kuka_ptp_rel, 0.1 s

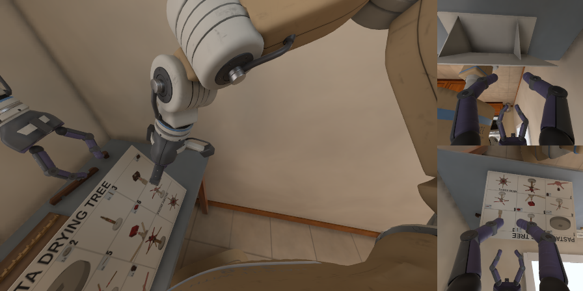R joints 134 2 -107 108 -43 18 51, 336 51 316, 16 37 -91, -92 39 0, 22, tips 0 -20 146, 0 19 147. L joints 129 32 -124 86 -65 53 -55, 410 225 315, -16 -38 -91, 92 -39 0, 45, tips 0 31 146, 0 -30 146. Torso joints 522. Base. Camera 99 -21 613, 67 -21 -72, -29 -96 0

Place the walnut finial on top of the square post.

R: PTP_REL {A1 0.04, A2 -0.02, A3 0.05, A4 0.06, A5 -0.02, A6 -0.03, A7 0.09}
L: PTP_REL {A1 0.05, A2 0.10, A3 0.05, A4 0.14, A5 -0.02, A6 -0.06, A7 0.05}
L: GRIP(45.1)
SET_base({forward 17.6, left -3.9, turn_left -1.85})
